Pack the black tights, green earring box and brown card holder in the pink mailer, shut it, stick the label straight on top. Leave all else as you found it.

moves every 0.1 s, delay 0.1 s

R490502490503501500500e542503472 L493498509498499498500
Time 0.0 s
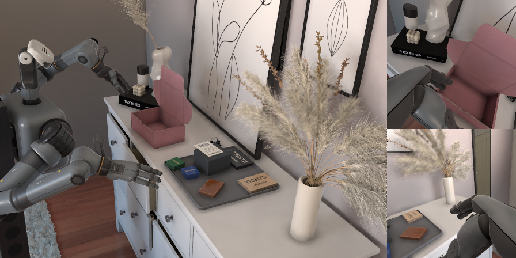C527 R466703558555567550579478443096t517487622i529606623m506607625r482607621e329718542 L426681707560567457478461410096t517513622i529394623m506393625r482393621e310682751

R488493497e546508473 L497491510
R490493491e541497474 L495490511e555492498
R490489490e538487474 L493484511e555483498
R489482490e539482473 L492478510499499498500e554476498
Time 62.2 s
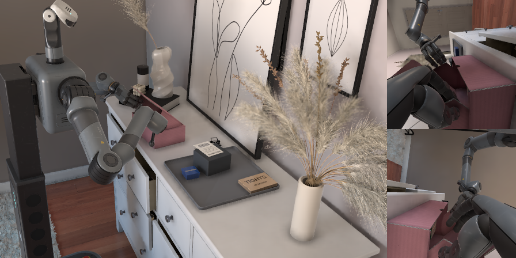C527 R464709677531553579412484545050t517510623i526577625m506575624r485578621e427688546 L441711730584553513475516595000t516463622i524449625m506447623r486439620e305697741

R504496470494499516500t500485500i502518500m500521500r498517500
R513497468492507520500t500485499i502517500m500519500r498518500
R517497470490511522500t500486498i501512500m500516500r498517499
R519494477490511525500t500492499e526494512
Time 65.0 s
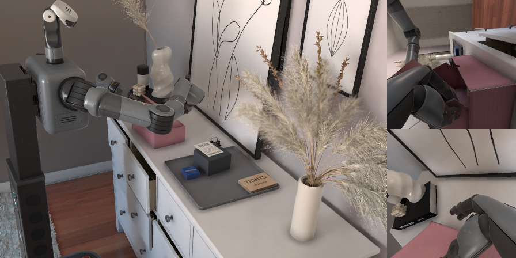C527 R484702719419537545559554560096t517489622i529604624m506605625r482605621e470662591 L442711730584553513475516595000t517463622i524449625m506447624r486439620e305697741

R477510508
R480507502500499500500
R481505500
R485502500
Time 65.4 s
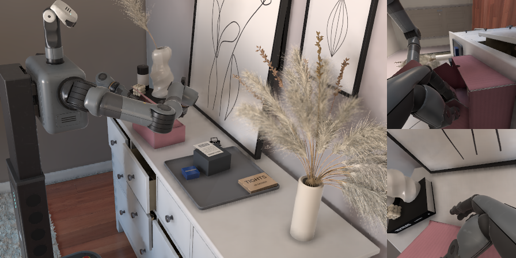C527 R479706721420537547559556557096t517489622i529604624m506605625r482605621e470663592 L442711730584553513475516595000t517463622i524449625m506447624r486439620e305697741

R488499500501499499500
hold
hold
hold
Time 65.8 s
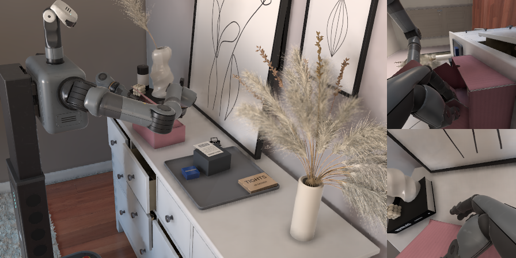C527 R479707721420537548560556557096t517489622i529604624m506605625r482605621e470663592 L442711730584553513475516595000t517463622i524449625m506447624r486439620e305697741

hold
R490498500 Lm500502499
hold
R490498500
R490498500
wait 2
Lt502496499i500505498m500501499
Lt499500500i500501500m500501500
Lt500501500i500499500m500499500r500499500
Lt500502500i500499500m500498500r500498500
Lt501502500i500497500m500497500r500497500
Lt501503500m500497500r500496500
Lt500509501i501488500m500489501r499491500
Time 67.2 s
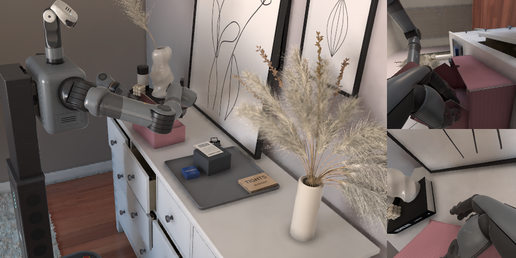C527 R479707721420537548560556557096t517489622i529604624m506605625r482605621e470663592 L442712730583554513475516595005t517467623i524446625m506444624r486436620e305697741

Lt500510501i501485501m500488501
Lt500507501i501489500r500495500
Lt500502500r500500501
Li500499499r500503500
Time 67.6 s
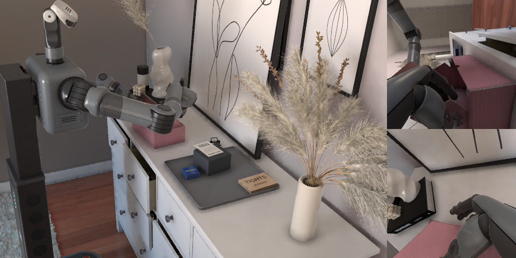C527 R479707721420537548560556557096t517489622i529604624m506605625r482605621e470663592 L442711730583554513475516595026t517475624i525433625m506432625r485429621e305697741

hold
L492500497
L485499492
L477497489
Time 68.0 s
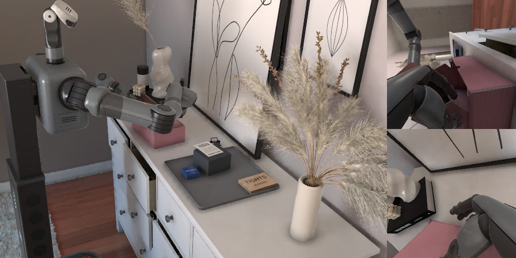C527 R479707721420537547560556557096t517489622i529604624m506605625r482605621e470663592 L439711728583554513475516595026t517475623i525432625m506432625r486432621e303696740

L472495487499500501500
L471495492495500504500
L474494503491500507500
R490500498502499497500 L478493511488501510500e519496521
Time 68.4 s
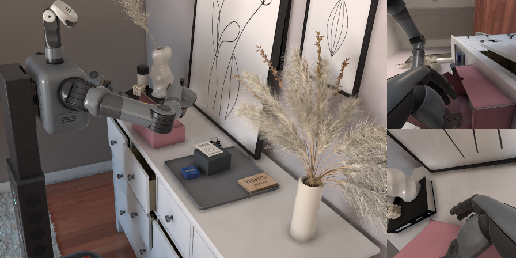C527 R478706721420537547560556557096t517489622i529604624m506605625r482605621e470663592 L429708726580559509474520594026t517475623i525432625m506432625r486432621e294691737

R490502496504500494500 L480493514486502512500
R490505494505500491500 L482493511486502513500
R492506493507501488500t498501500 L484493505486502513500
R492508493509501485500 L486492499486501512500
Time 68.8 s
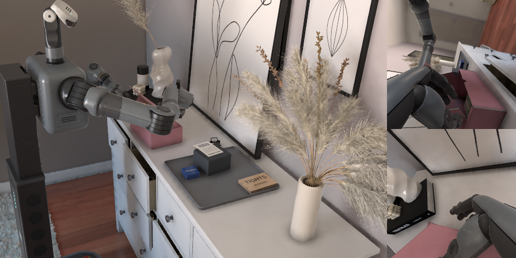C527 R477708720425542551566545561096t519488622i529604624m506605625r482605621e469663587 L422705730566575494471533590026t517475623i525432625m506432625r486432621e294685742

R492510493509501485500t497502500 L489492494486501512500
R491512493509501485500 L491493488486502512500
R492512494510500482500t496502500 L494494484486502512500e534501527
R491512495511500482500t496502500 L496496480486501513500e536503526
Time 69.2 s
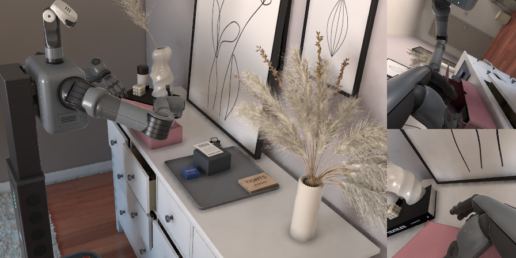C527 R474711718436551557573520565096t519488622i529604624m506605625r482605621e466668581 L418701726550583477465544583026t517475623i525432625m506432625r486432621e297681747

R490512496510500485500t495503500 L499499477486501513500
R490511497508500488500 L502503473487502512500
R491510498506500492500t496503500 L506507469487502512500
R493508498504499495500t497504500 L509510467487501512500
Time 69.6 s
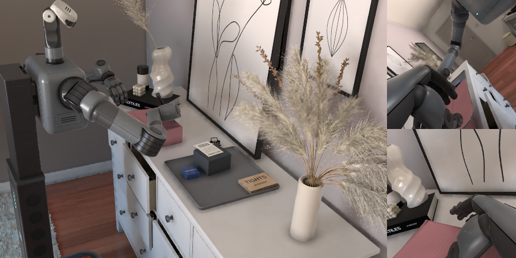C527 R473714717446556563575499566096t516490622i529604624m506605625r482605621e460681577 L419702713531586459457551575026t517475623i525432625m506432625r486432621e304681752

Rt498505501 L511512467487501512500
R495504499501500499500 L511515469488501510500
Rt498503501 L512518471490500509500
Rt499503500 L511519475492500507500
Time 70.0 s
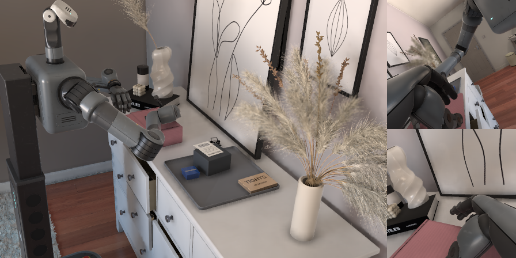C527 R473714717447556564575496566096t516492622i529604624m506605625r482605621e459683577 L424708699516582445449555566026t517475623i525432625m506432625r486432621e315687755

L510518481494500505500
R495504500t499502500 L506514489496500503500
L501507496
hold
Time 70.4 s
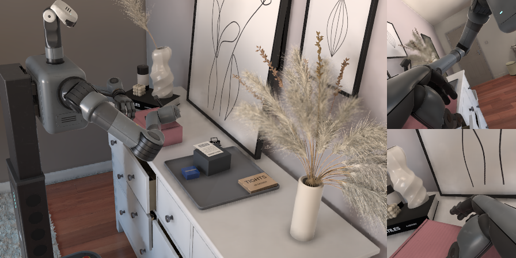C527 R473715717447556564575496566096t517491622i529604624m506605625r482605621e459683577 L427713693511579440446556563026t517475623i525432625m506432625r486432621e321692754

L498501500
hold
hold
hold
Rt499502501
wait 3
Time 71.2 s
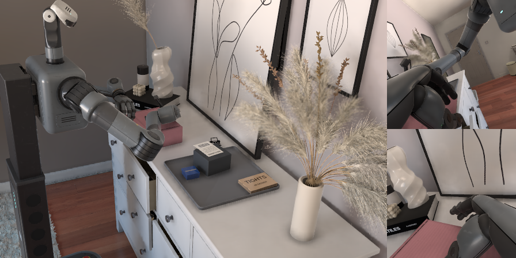C527 R473715717447556564575496566096t517492623i529604624m506605625r482605621e459683577 L427712693511579440446556563026t517475623i525432625m506432625r486432621e321692753

hold
Rt499502500
hold
hold
hold
Rt499501500
hold
Rt499501500
hold
hold
hold
hold
hold
hold
hold
hold
hold
hold
Rt498501500
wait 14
Rt497501500
hold
hold
hold
L498502500
hold
hold
hold
hold
hold
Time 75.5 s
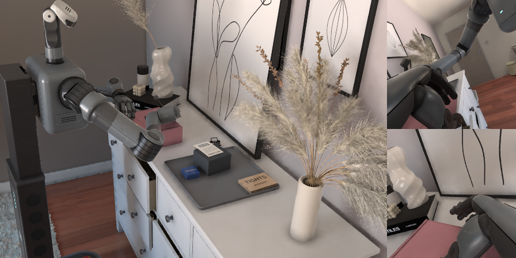C527 R473715717447556564575496566095t517493623i529604624m506605625r482605621e458683577 L427713693511579440446556563026t517475623i525432625m506432625r486432621e321692753

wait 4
Rt498501500
Lt500499500i500501500m500502500
R491503497499500502500 L494503499500501500500t500495500i500505500m500505500r500504500
R487503493498501503500 L488506496500502500500m500506500
R487504493498501503500 L488508496t500496500i500505500m500505500r500504500
R490506496 L493510498t500496500i500503500r500504500
L496513499502500499500t500497499i500503499m500501499
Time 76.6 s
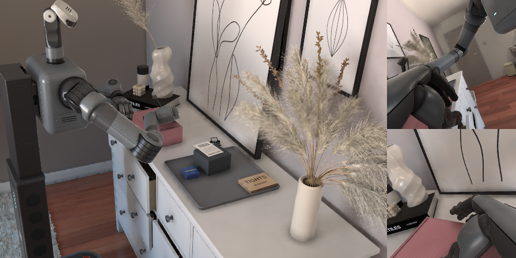C527 R470715715446555564576500564094t516494623i529604624m506605625r482605621e457684575 L424714692510579440447556564015t517470623i525437625m506438625r486436621e318692753

Rt499500500 L496516499504500497500t500501500i500501500r500500501
L494518498505500495500t500499500i500501500m500501500
R495504499500500501500 L493519497506500494500t500495499i500503499m500502500r500501500
L493522497506500493500i500503499
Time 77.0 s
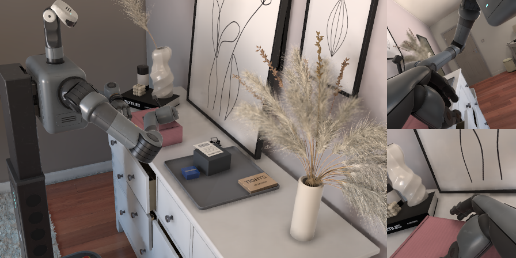C527 R470715715446555563576501565095t518493623i529604624m506605625r482605621e458683575 L423720691515581444451555567012t517468623i525439625m506439624r486436621e316693751

R496503499499500501500t498501500 L494524497507500493500t500501500i500499500m500499500
R496503500499500501500 L498525499506500495500t500503501r500504499
R497502500499500502500 L503525502506500496500
R497500500497500505500t498501500 L504515503505500497500r500505499
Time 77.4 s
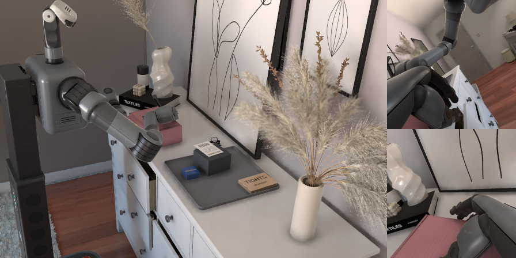C527 R470715715445555563576503564095t517494623i529604624m506605625r482605621e458682575 L422729691523584451457554572011t517467623i525440624m506439624r486437621e314695748

R497497501495500508500t499497500 L503499503503500498500
R498495501493499510500t500495500 L503489503500499499500
R499495501492499511500t501496500r500498501 L504484504499499501500r500501500
R499494501492500512500m500495501r500496502 L507481506497499503500e531505509
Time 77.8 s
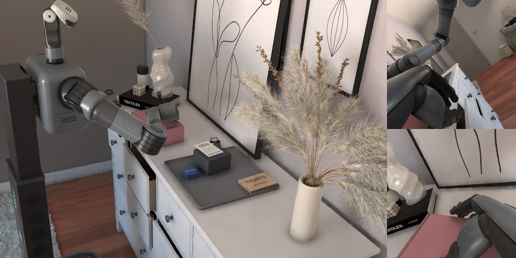C527 R472713716438552559575517564096t516490623i529604624m506609624r482609619e464672579 L424728692525584453458554573012t517468623i525439624m506439624r486441620e315694750

R499495501492501512500m500493501r501493502 L509479507496499504500r500499501
R499495501492500511500m500492502r501490503 L510478508495499505500r500498501
R499494501492500511500m500491502r501488503e509492531 L511478509494499505500r500497501
R500494501493500509500m500492501r501488503e508496533 L512480510495499504500
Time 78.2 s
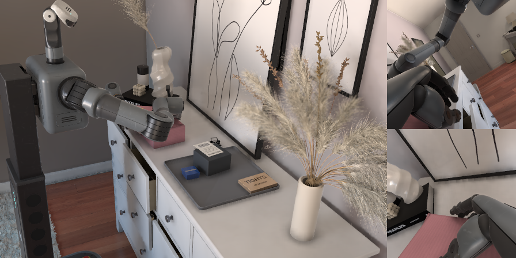C527 R474710717430546554571536561096t517489623i529604624m506607624r482610619e468663583 L428719694519583448455555570012t517468623i525439624m506439624r486441621e321693752

R499495501495500507500r501489503 L513483512497499502500r500497500
R497497501496500506500r501490503 L514486512499499499500
R496498500497500505500t499500500 L515489511501499496500
R496499499498500503500t497499500m500503500r501492502 L514491510503499492500r500497501
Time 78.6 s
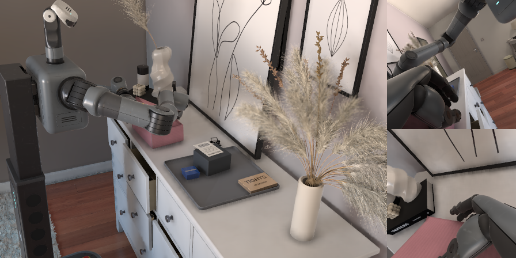C527 R475708718425541552566548558096t519489623i529604624m506601625r482604622e469662586 L434712698517582445453556568012t517468623i525439624m506439624r486440620e327693754

Rm500504500r501494501 L513494509506499489500
R497500499500500498500t498500500 L508499506507499488500
R496502498502500495500m500502500 L503504503507499488500
R495504496504501493500r500496500 L499508501507499489500
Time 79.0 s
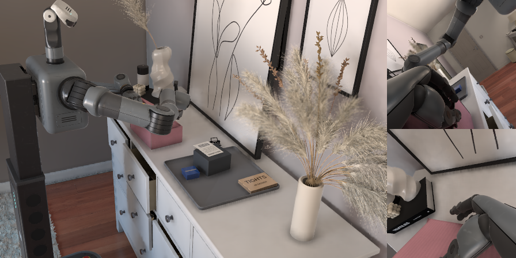C527 R475708718424540551565549558096t518488622i529604624m506604625r482602622e469661585 L440711701530582451462557573012t517468623i525439624m506439624r486438621e327694754

R493505496504501492500 L497510500506499490500
R493506496504500491500t497501500r500498500 L496510499505499491500
R493507496504500491500r500499500 L496511499504499493500
R493508496505501492500r500500501 L495511499503499495500
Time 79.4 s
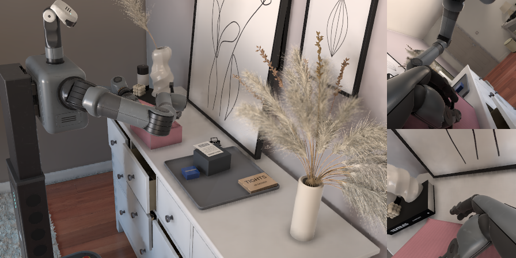C527 R473709717429545554570538561096t518488622i529604624m506605625r483601622e468662583 L439715701542580457470557577012t517468623i525439624m506439624r486438621e323696751

R492509496505501492500t498501500i500499500r500502500 L495511498503499496500
R493508497503500493500t499507502i500497501m500498500r500502500 L496508498
Rt499506502i500499501m500499500r500502499 Lr500500499
R496504499t499503501 L499501501500500499500
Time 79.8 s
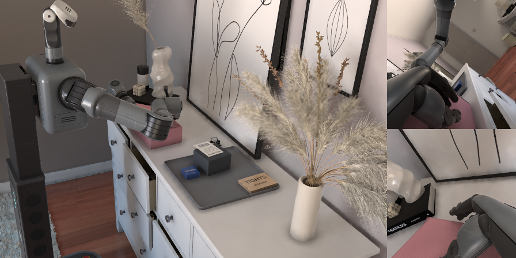C527 R472711716433549556573528563096t518490623i528600625m506604625r482604621e467665580 L438718700545580460472555578012t517468623i525439624m506439624r486438621e321697749

Ri500502499
Rt498500500
Ri500502500m500501500 Lr500501500
R495504498503500495500 L494501498
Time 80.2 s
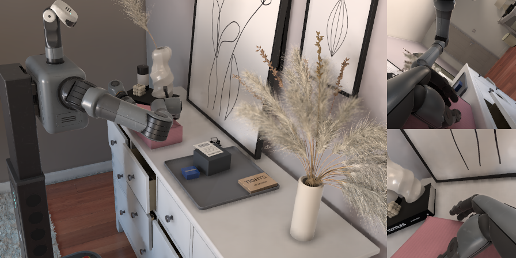C527 R472711716433549556573528563096t519491623i529602624m506604625r482605621e467665580 L438718700546579460473556578012t517468623i525439624m506439624r486438620e321698749

R493504498506500490500t498499500 L488501494r500501501
R491506497507501488500 L484496497
R489508496508500488500t498499500i500501500r500501500 L483488505
R489510496509500488500t498499500 L484481514e511497507
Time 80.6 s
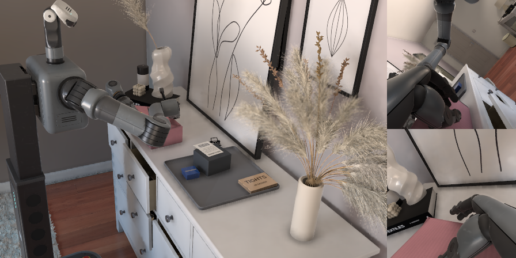C527 R471712716440554560576513564096t518490623i529604624m506605625r482604621e462674577 L434716699546579460472556578012t517468623i525439624m506439624r486439621e316695749

R491510497509500487500t498498499 L486478520
R492510498507500489500t498498499 L489479520
R494509498505500493500 L491482517
R495508498 L493489511
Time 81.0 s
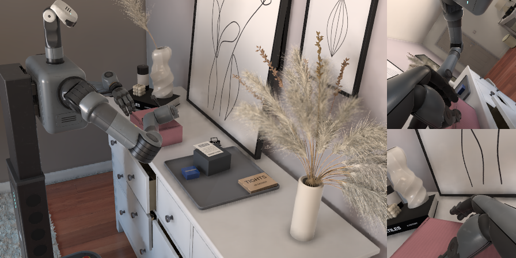C527 R470715715450556566577493564096t518489622i529604624m506605625r482605621e455686574 L430707707546579460473556578012t517468623i525439624m506439624r486439621e312690751

R495507499501499499500t498499500
R495506499 L497501500
Rt497500500
R495502499
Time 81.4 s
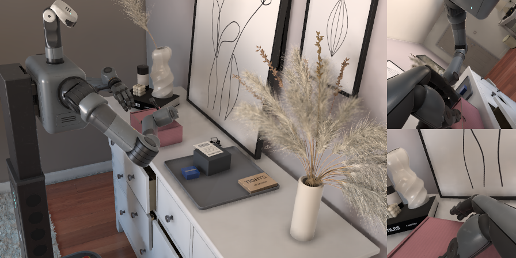C527 R470715715451556566576491564096t519488622i529604624m506605625r482605621e455687574 L429704709546579460473556578012t517468623i525439624m506439624r486439621e311689751

R495498500t495500500
R497490500e517484520
R499482501t499500500e521477520
R499479501t502500501e521475520
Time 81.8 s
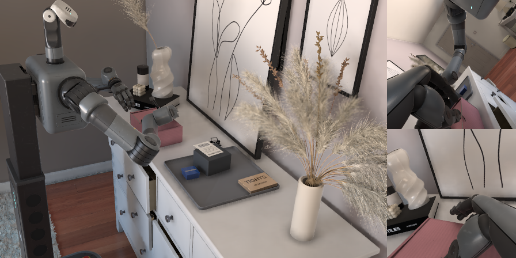C527 R471712716451556566576491564096t515488622i529604624m506605625r482605621e457684574 L429705709546579460473556578012t517468623i525439624m506439624r486439621e311690751

R498479500e519476520
R497486500e516481519
Re514486520
R495502499
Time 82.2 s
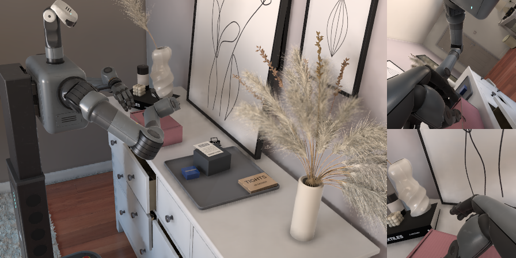C527 R472704716451556567576490564096t517489622i529604624m506605625r482605621e459679574 L429705709546579460473556578012t517468623i525439624m506439624r486439621e311689751

hold
hold
hold
R494503499
L496502501
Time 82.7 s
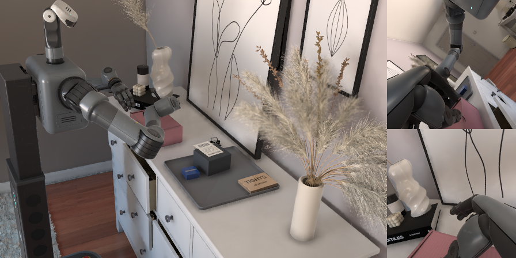C527 R472704716451556567576490564096t517489622i529604624m506605625r482605621e459679574 L429704709546579460473556578012t517468623i525439624m506439624r486439621e311689751

hold
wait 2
Rm500498500
Rm500477497r501487501
Rt500499500m500455483r504459493
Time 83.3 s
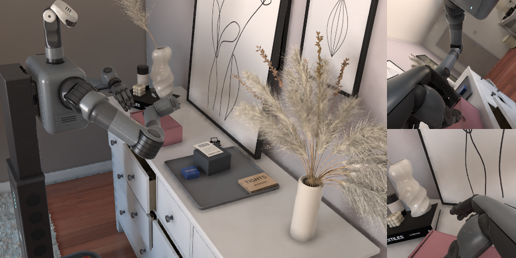C527 R472704716451556567576490564092t517489622i529604624m506590624r483597622e459679574 L429705709546579460473556578012t517468623i525439624m506439624r486439621e311689751

Ri500502500m500447461r505439466
Rt500499500m500464456r503451450
Rm500485468r501477458
hold
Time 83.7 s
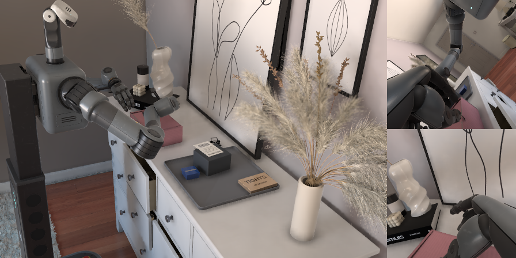C527 R472704716451556567576490564071t516487622i529605624m506545579r487540575e459679574 L429705709546579460473556578012t517468623i525439624m506439624r486439621e311689751

Rr500499493
Ri500497501r500501496 Lm500501500r500502500
R498499491497500496500t500506502i499488502r500501497 L499500505503496501500t500496500i500503500m500505500r501506500
R503495480494501489500t500511501i498484501 L503499512507490504500
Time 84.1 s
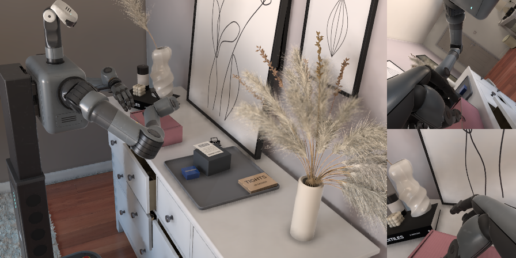C527 R472703715452559566576490564068t517488622i529601625m506544575r487540568e459678573 L429705710546580462471554579011t517467623i525440624m506440625r486441622e311688752

R508492470490500483500t500511501i499487500 L505497519511484507500t500496500i500504500m500505500r501506499
R510491464486499481500t500512500i499490500 L507496523513481508500t500496500i500504500m500505500r500505499
R513490463484497480500t500511500i499489500 L509494527512479507500t500496500i500504500m500505500
R514492465483494481500t500512500i499488500 L510494529509478505500t500496500i500504500r500502500e526478520
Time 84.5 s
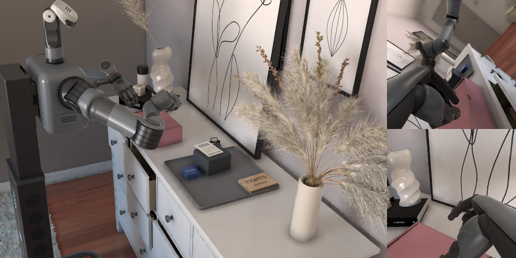C527 R477699701471581552571482568044t517504624i527584625m506544575r487540567e460660564 L434703719543590489446535576000t517462623i524445624m506447625r487448621e311673759

R515494467483492482500t500512500i499489500 L510495531503478504500t500496500i500504500
R515495469483490483500t500511500i499495500 L511495531498478502500t500496498i500502499m500502499
R515497472483488484500t500509500i499495500 L512496531493479501500t502485495i499508497m500505498
R515499474483486485500t500508500i500496500 L514496530488482500500t503477489i499513494m500507496
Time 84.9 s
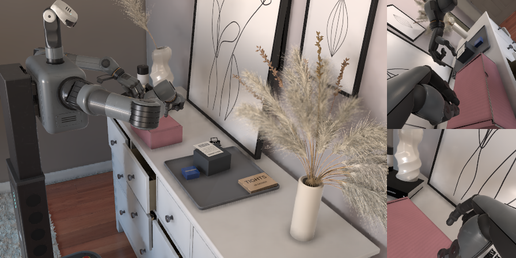C527 R485697687488596525556486582026t517517624i526574625m506544575r487540567e458642560 L441701732539592501423532555000t517458623i524447624m506449624r487449621e313663763

R516501476483484485500t500501500i499493499m500500499r500500499 L516498529482485499500t502486495i499508497m500504498
R517502478484483486500i500499500 L517499527478488498500t501495499i500504499m500502500
R517503479485482488500t500500499i500499500e515498524 L516500524479491498500t500501500i500501500m500500501
R517505480486481489500t501511498i499492498m500499499r500500499 L513501520482493498500i500501500
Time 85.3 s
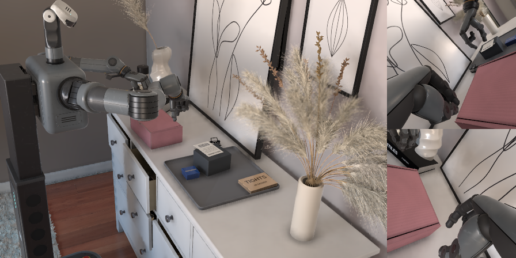C527 R493698677504600500532499595022t517519624i526570625m506544574r487540566e457636561 L450700742540590481415544529000t517457623i524447625m506449625r487449621e317673762

R518506480487480488500t500503500i500501500m500499500r500500501 L506501512488495498500m500500499
R518508480488478489500m500500501r500500501 L500500505
R518509480489477490500
R518510481489477491500 Lm500501500
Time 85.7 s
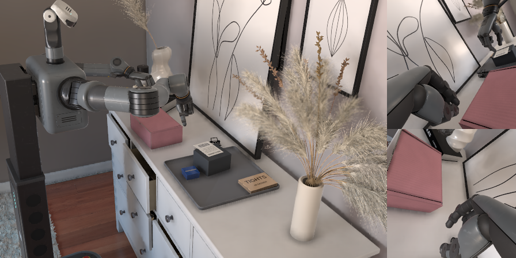C527 R501701668522597486502514599018t517523623i526570625m506544575r487540567e458635562 L453700745542587473414547521000t516458623i524447625m506449624r487449621e319677761

R519510481489477491500 Lt500498500i500502499
R520510481490477491500 Lt501497500
R520511481491476492500 L496501502500499500500i500502499
R519511481492476493500 L496500501
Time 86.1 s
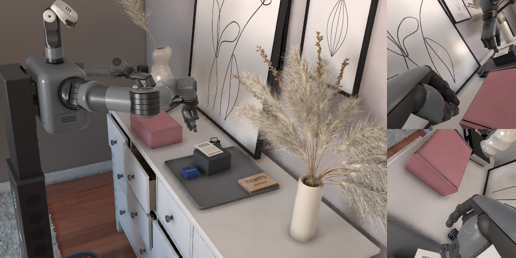C527 R512706659541589482467533588019t517522623i526570625m506544575r487540567e459636563 L453700745542587473414547521000t517458623i524447624m506449625r487449621e319677761

R517510483493478494500
R514508486494481494500
R508505491496488496500
R502502496
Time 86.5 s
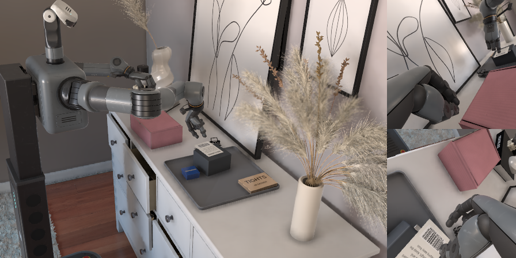C527 R517709655550585485451542576019t517522623i526570625m506544575r487540567e459637563 L453700745541587474414547521000t517458623i524447625m506449625r487449621e319677761

R499500498500499499500
hold
hold
R499500498
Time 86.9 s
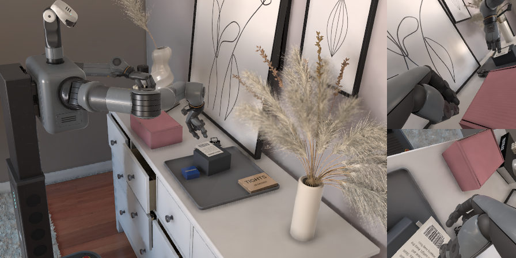C527 R517709655551585486450542576019t517522623i526570625m506544575r487540567e459637563 L453700745542587474414547521000t517458623i524447625m506449625r487449621e319677761

hold
L497499502
hold
hold
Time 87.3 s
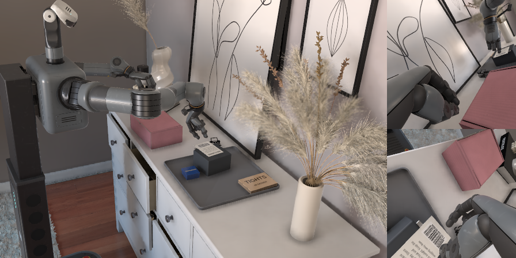C527 R518709655551585486450542576019t517522623i526570625m506544575r487540567e459637563 L453700745541587474414547521000t517458623i524447625m506449625r487449621e319677761

R498504499
R499507499e517511528
R499510499
R499511499
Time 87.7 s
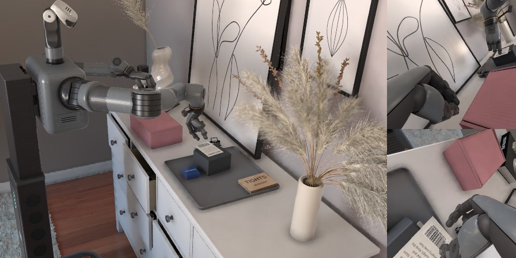C527 R518712655551585486450542576019t517522623i526570625m506544575r487540567e460637564 L453700745541587474414547521000t517458623i524447625m506449625r487449621e319677761

R498513498
R498513498
R498512498
R499509497
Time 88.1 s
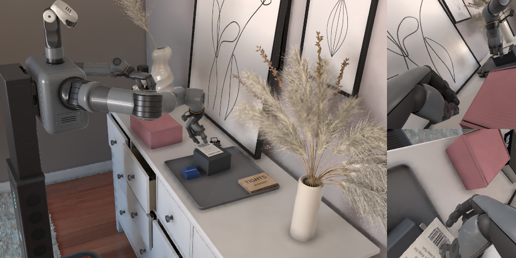C527 R517717655550585486450542576019t517522623i526570625m506544575r487540567e460639565 L453700745541587474414547521000t517458623i524447625m506449625r487449621e319677761

R501504496
R501500495
R501496494
R501494494
